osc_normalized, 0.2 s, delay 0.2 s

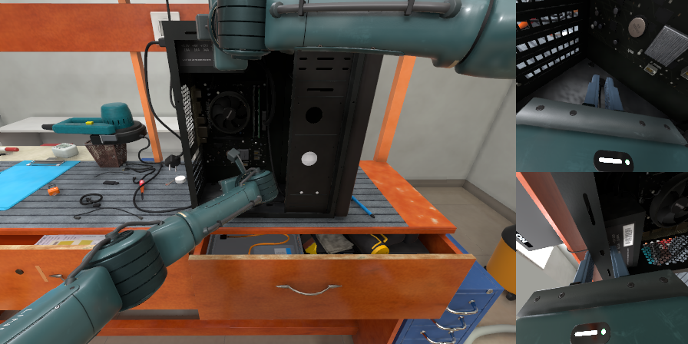R 631 73 1377, 96 29 0, 0 0 -100, 30. L 742 87 984, 78 46 -43, 51 -86 1, 12. Base. Head 0 29. Camera 122 0 1360, 88 0 -48, 0 -100 0

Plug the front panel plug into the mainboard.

[0.000, 0.000, 0.000, 0.000, 0.000, 0.000, 1.00, -0.015, -0.054, 0.073, 0.000, -0.011, -0.211, 0.85, 0.000, 0.000, 0.000, 0.000, 0.000]
